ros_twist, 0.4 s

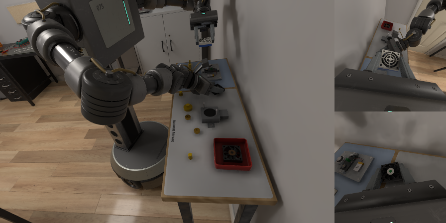R 553 7 17, 54 63 -56, 76 -65 0, 50. L 485 80 186, 30 -80 -53, -94 -35 0, 50. Base. Camera 693 -612 461, -41 63 -66, 89 43 -15

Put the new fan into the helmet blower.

right_twist: {linear: {x: 0.001, y: 0.000, z: 0.027}, angular: {x: 0.00, y: 0.00, z: 0.00}}
right_gripper: {position: 0.047}
left_twist: {linear: {x: 0.000, y: 0.000, z: 0.000}, angular: {x: 0.00, y: 0.00, z: 0.00}}
left_gripper: {position: 0.047}
cmd_vel: {linear: {x: 0.000, y: 0.000}, angular: {z: 0.000}}
